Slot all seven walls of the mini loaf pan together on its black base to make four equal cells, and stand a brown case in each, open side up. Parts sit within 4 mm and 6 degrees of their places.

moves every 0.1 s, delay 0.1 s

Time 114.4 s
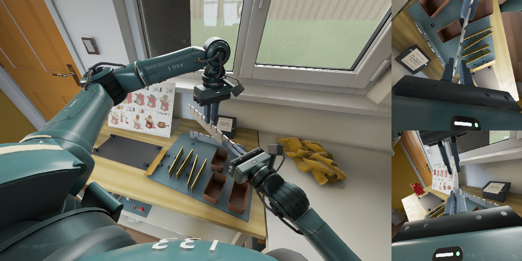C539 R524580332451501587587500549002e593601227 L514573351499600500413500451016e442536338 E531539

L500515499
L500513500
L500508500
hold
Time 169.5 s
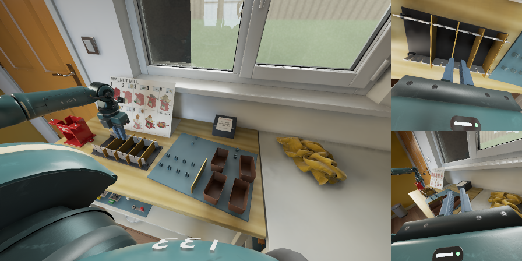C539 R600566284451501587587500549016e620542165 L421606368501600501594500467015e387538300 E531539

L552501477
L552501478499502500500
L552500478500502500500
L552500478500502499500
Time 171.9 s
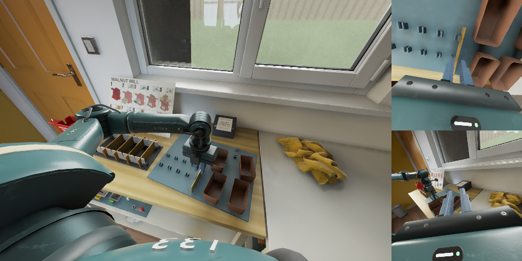C539 R600566283451501587587500549016e620542165 L505616331501600500591499458015e428560332 E531539

L499515500
L500513500
L500507500
hold
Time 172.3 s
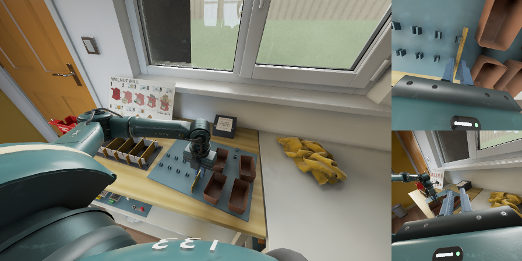C539 R600566283451501587587500549016e620542165 L505622331501600500591499458015e428563331 E531539

hold
L500500500501500500486
hold
hold
hold
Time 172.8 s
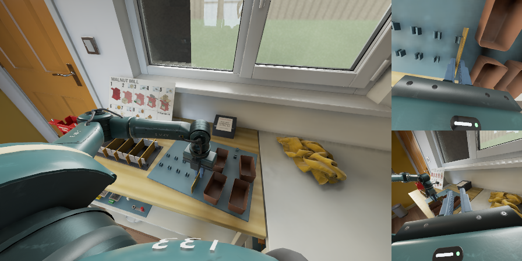C539 R600566284451501587587500549016e620542165 L505622331501600501591500458005e428563331 E531539

hold
hold
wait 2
L500492500
L500483500
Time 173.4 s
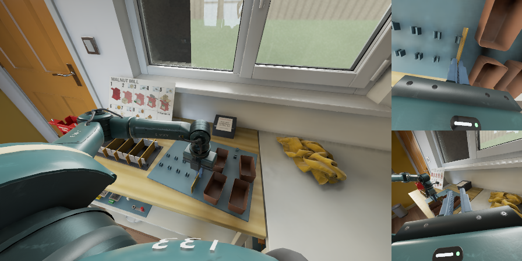C539 R600566283451501587587500549016e620542165 L505622330501600501591500458002e428563331 E531539

L500475500
L500469501
L497460502
L492455504500499500500
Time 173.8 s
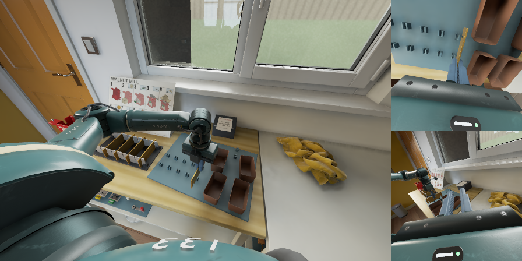C539 R600566283451501587587500549016e620542165 L504607331501600501591500458002e428558332 E531539

L476465510
L460481516499499500500
L452494520499498500500
L450499521
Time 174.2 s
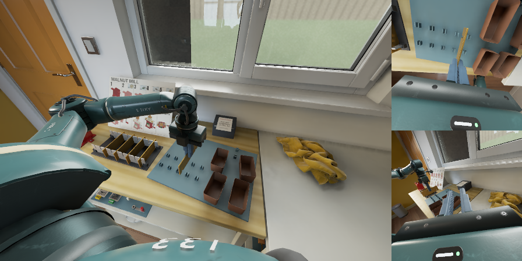C539 R600566283451501587587500549016e620542165 L492597336501600500591499459002e419552330 E531539

L450501521500499501500
L450501521501498501500
L450501521
L450501522500499500500
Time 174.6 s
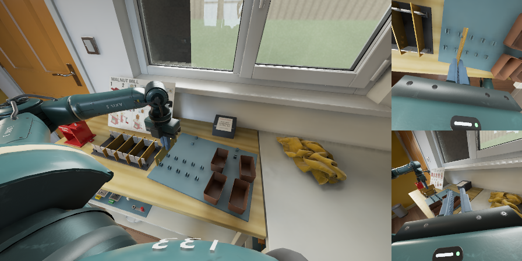C539 R600566283451501587587500549016e620542165 L471598345501600501592500461002e401547318 E531539

L450501522500499500500
L450501521500498500500
L450501521501498500500
L449501521
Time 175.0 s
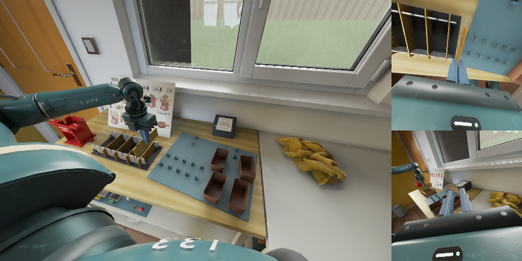C539 R600566283451501587587500549016e620542165 L449598355501600500593499463002e391541307 E531539

L449501521500499501500
L450501521500498500500
L450501521
L449500521501498501500
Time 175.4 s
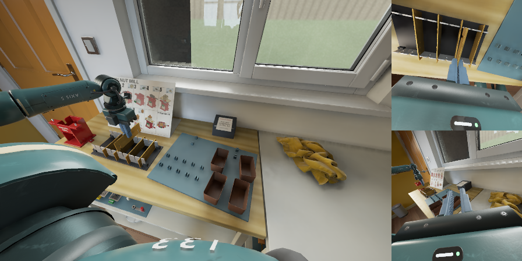C539 R600566283451501587587500549016e620542165 L427599364502600501594499465002e386537300 E531539

L450500522
L450500522500499501500
L450501521500499500500
L450502521501498500500
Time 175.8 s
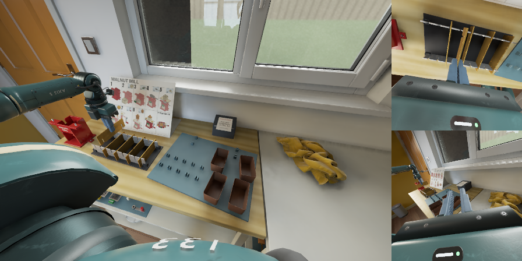C539 R600566283451501587587500549016e620542165 L405599373501600500594499467002e386537299 E531539

L455508519
L462514516500499501500
L478519510
L492519505
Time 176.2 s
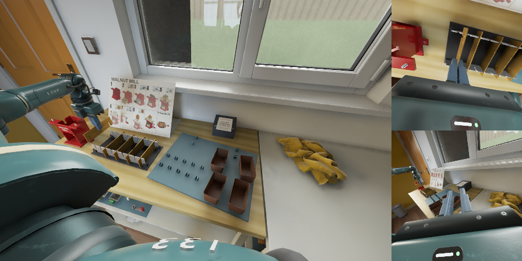C539 R600566283451501587587500549016e620542165 L387605381502600501595498469002e390541305 E531539

L499512501
hold
hold
hold
hold
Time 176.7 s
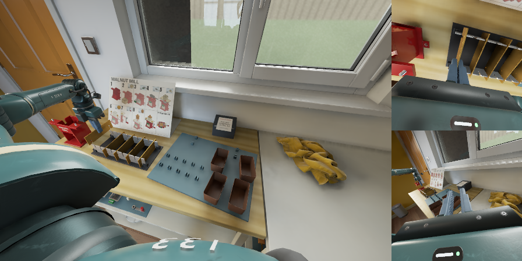C539 R600566283451501587587500549016e620542165 L387608381501600501595499469002e390542306 E531539

L501507501
L502513501
L501518500
L500519500
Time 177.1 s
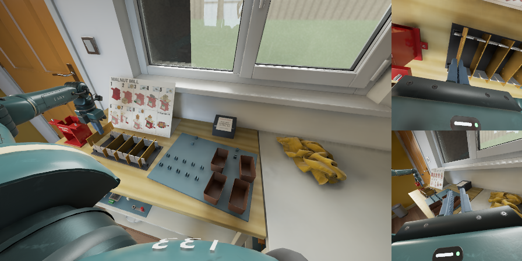C539 R600566283451501587587500549016e620542165 L387611381502600501595499469002e390542306 E531539

L500517500
L500514500
L500512500
L500511500501500500500
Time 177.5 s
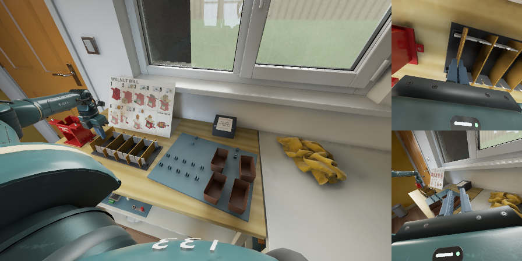C539 R600566283451501587587500549016e620542165 L387618381502600501595499469002e391544308 E531539

L500512500
L500511500
hold
L500502500
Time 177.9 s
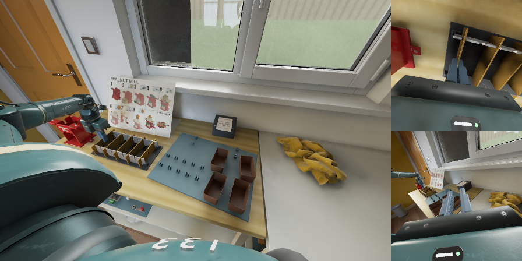C539 R600566283451501587587500549016e620542165 L387623381502600502595499469002e392545308 E531539

hold
hold
L500501500500500500512
hold
hold
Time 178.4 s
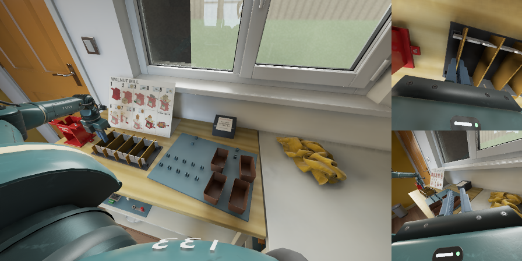C539 R600566284451501587587500549016e620542165 L387623381501600501595499469010e392546309 E531539

hold
hold
hold
L500490500
L500478500
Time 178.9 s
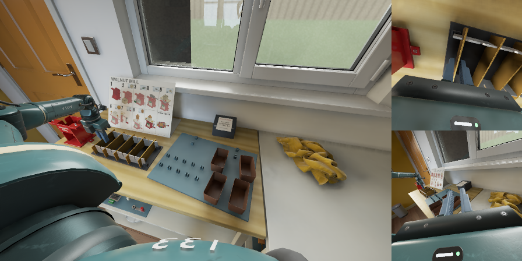C539 R600566284451501587587500549016e620542165 L387624381501600501595499469014e392546309 E531539

L503465499
L510459498500500499503
L527469494
L543486490500501500500
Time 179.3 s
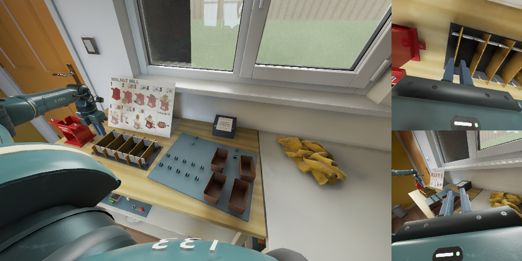C539 R600566284451501587587500549016e620542165 L389610381502600502595499469017e390542305 E531539

L552497488
L554500488499501500500
L554500488499501499500
L554501488
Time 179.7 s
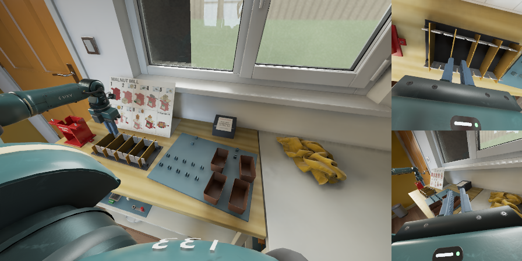C539 R600566284451501587587500549016e620542165 L409606376501600502595499468017e388539303 E531539

L555501488500501499500
L554501488499502500500
L554500488
L554500488500501500500
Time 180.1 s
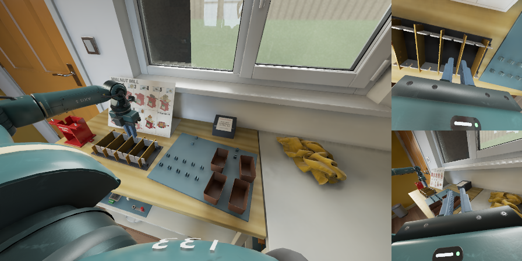C539 R600566284451501587587500549016e620542165 L432606371501600501594499466017e391542307 E531539

L553500488
L553500488500501499500e519512520
L554501488e523511522
L554501488500501500500
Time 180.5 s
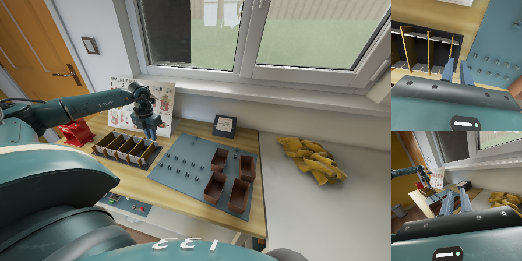C539 R600566284451501587587500549016e620542165 L455606365501600501594499465017e398548315 E531539

L554501488499502500500
L553500488
L553500488500501500500
L553500488
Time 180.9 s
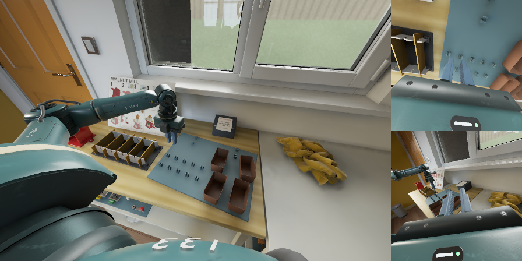C539 R600566284451501587587500549016e620542165 L479606360501600500593499463017e411554324 E531539

L553500488500501500500
L553500488
L553501488500501500500
L553501489500502500500
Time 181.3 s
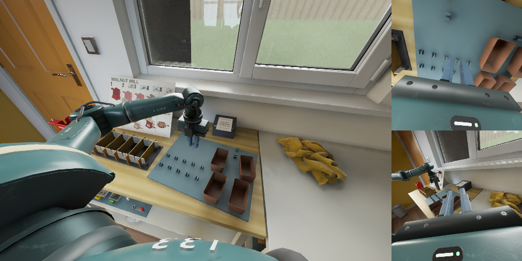C539 R600566284451501587587500549016e620542165 L502606354500600500593500462017e429559332 E531539

L551502489
L546505490
L530512493
L513516497
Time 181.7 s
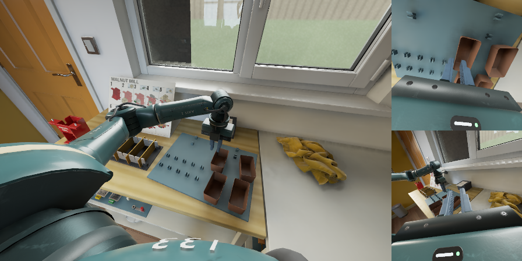C539 R600566284451501587587500549016e620542165 L523607349500600500592500461017e449562336 E531539

L503512500
hold
L500500500
hold
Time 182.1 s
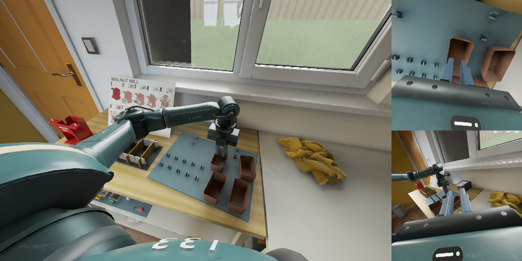C539 R600566283451501587587500549016e620542165 L527612349500600500592500461017e452564335 E531539

L500501500
L500506499500501499500
L500512498499501499500
L500515498
L500516499
